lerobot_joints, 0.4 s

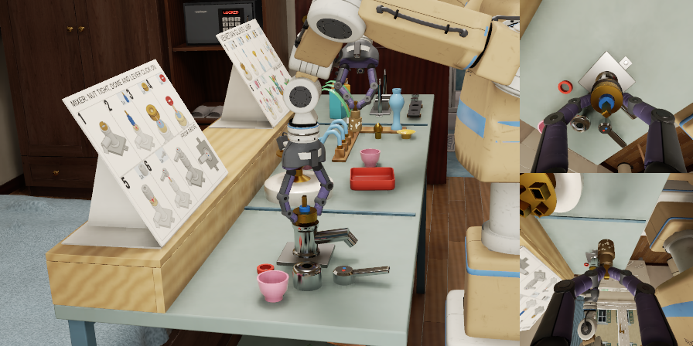R joints 128 52 -118 123 -43 29 -7, 339 -164 242, 0 58 -82, -100 1 0, 1, tips 0 -9 145, 0 9 146. L joints 114 10 -127 97 -53 17 -138, 403 146 94, 2 -1 -100, -69 -72 0, 39, tips 0 29 146, 0 -27 146. Torso joints 538. Base. Camera 150 1428 589, 24 -92 -30, -97 -24 -5
{"right_j1.pos": 127.9, "right_j2.pos": 52.2, "right_j3.pos": -117.8, "right_j4.pos": 123.2, "right_j5.pos": -42.8, "right_j6.pos": 28.7, "right_j7.pos": -6.7, "right_grip.pos": 1, "right_thumb_x.pos": 0.0, "right_thumb_y.pos": -8.6, "right_thumb_z.pos": 144.8, "right_index_x.pos": 0.0, "right_index_y.pos": 8.7, "right_index_z.pos": 145.8, "left_j1.pos": 113.6, "left_j2.pos": 9.5, "left_j3.pos": -127.5, "left_j4.pos": 97.1, "left_j5.pos": -53.4, "left_j6.pos": 17.4, "left_j7.pos": -137.6, "left_grip.pos": 31, "left_thumb_x.pos": 0.0, "left_thumb_y.pos": 29.0, "left_thumb_z.pos": 145.9, "left_index_x.pos": 0.0, "left_index_y.pos": -27.0, "left_index_z.pos": 146.1, "t1.pos": 538.2, "forward.pos": 0.0, "left.pos": 0.0, "turn_left.pos": 0.0}

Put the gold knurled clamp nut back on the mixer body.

{"right_j1.pos": 128.0, "right_j2.pos": 52.3, "right_j3.pos": -117.7, "right_j4.pos": 123.3, "right_j5.pos": -42.8, "right_j6.pos": 28.7, "right_j7.pos": -6.7, "right_grip.pos": 0, "right_thumb_x.pos": 0.0, "right_thumb_y.pos": 20.6, "right_thumb_z.pos": 126.7, "right_index_x.pos": 0.0, "right_index_y.pos": -37.2, "right_index_z.pos": 106.8, "left_j1.pos": 116.0, "left_j2.pos": 8.3, "left_j3.pos": -131.9, "left_j4.pos": 97.8, "left_j5.pos": -48.4, "left_j6.pos": 19.2, "left_j7.pos": -167.0, "left_grip.pos": 20, "left_thumb_x.pos": 0.0, "left_thumb_y.pos": 3.3, "left_thumb_z.pos": 136.8, "left_index_x.pos": 0.0, "left_index_y.pos": 6.5, "left_index_z.pos": 132.1, "t1.pos": 538.3, "forward.pos": 0.0, "left.pos": 0.1, "turn_left.pos": 0.0}
